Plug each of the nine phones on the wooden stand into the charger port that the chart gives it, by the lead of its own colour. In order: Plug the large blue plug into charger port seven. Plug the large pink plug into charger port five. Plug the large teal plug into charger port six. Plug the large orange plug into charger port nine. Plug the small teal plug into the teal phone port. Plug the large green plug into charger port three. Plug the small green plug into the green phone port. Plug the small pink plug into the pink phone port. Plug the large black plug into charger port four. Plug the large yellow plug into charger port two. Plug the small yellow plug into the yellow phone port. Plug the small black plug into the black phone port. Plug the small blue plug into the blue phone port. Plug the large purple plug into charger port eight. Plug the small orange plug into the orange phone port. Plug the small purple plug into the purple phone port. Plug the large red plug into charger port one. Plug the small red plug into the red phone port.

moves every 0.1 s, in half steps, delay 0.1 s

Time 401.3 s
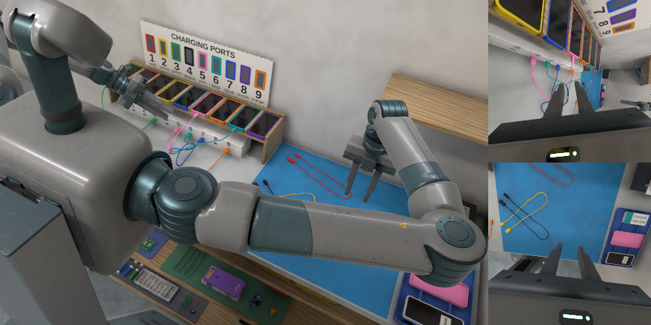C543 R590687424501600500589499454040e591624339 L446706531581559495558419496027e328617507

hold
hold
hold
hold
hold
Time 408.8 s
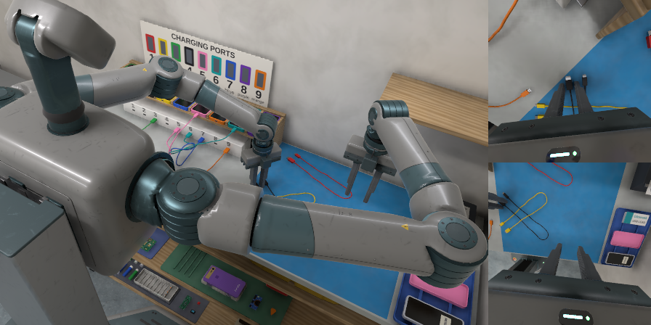C543 R590687424500600500589499454040e591624339 L528745482500600499590501543025e450644492

hold
hold
hold
L497502499
L497504499
L497504499
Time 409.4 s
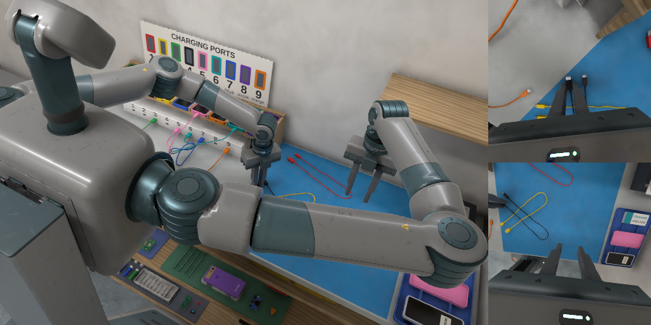C543 R590687424500600500589499454040e591624339 L528745482500600500590500543016e450644492

L496506500
hold
L496504500498500501492
L497502499500500500492
L497500499500500500492
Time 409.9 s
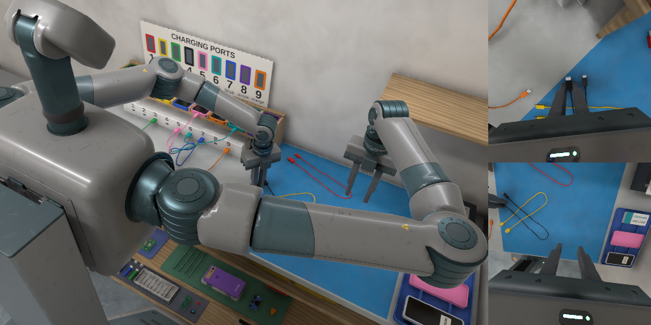C543 R590687424500600500589499454040e591624339 L528746482500600500590500543015e450645492

hold
hold
hold
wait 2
L479486502500494500500
L455472505500488500500
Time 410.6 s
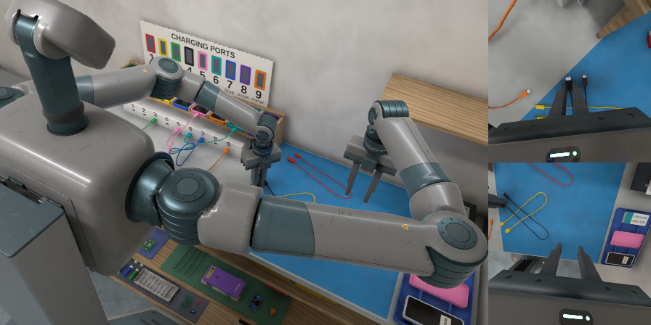C543 R590687424500600500589499454040e591624339 L528746482500600500590500543015e450645492

L423458513499480498500
L397454518497474499500e420448567
L381452522498470501500
L373452521499468503500
L375446520499474503500
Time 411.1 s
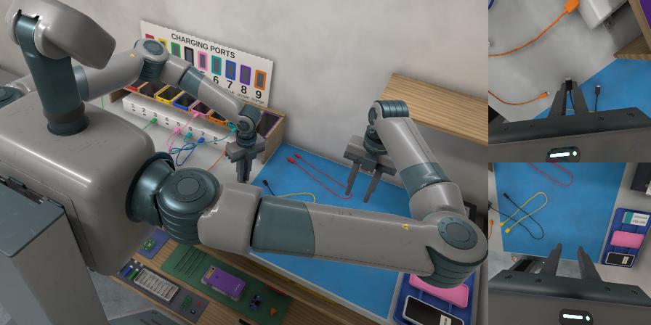C543 R590687424500600500589499454040e591624339 L512738485501600500583499556015e436635504

L379440523
L385430526498504501500e396442543
L391422528498522501500e399438535
L394414531498532501500e399436528
L399412531499538503500e398438522
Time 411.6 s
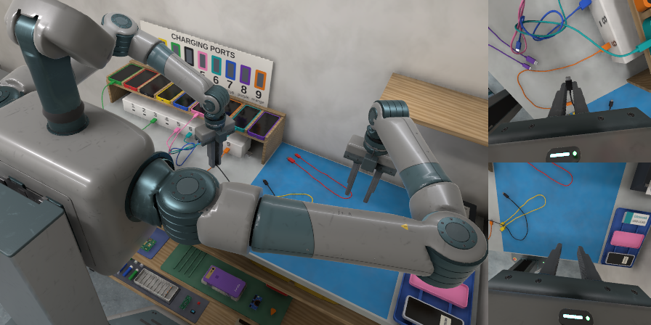C543 R590687424500600500589500454040e591624339 L487725491501600500579499561015e413623515

L400412534499542503500e397442515
L402416542499546503500e395446510
L403428569500554500500e388462507
L404444598500562500500e380476504
L402468619500566500500e386496501
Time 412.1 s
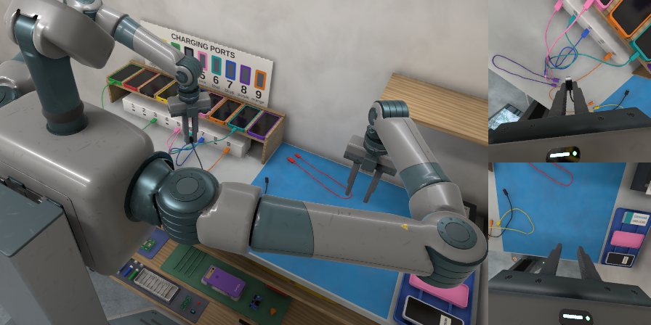C543 R590687424500600500589500454040e591624339 L467707500500600500595500533015e388610519

L401484629501564502500e395508499
L401494629501562502500e405514496
L401498629501562502500e418518494
L402502628501562502500e426520492
L407512624503558501500e440526493
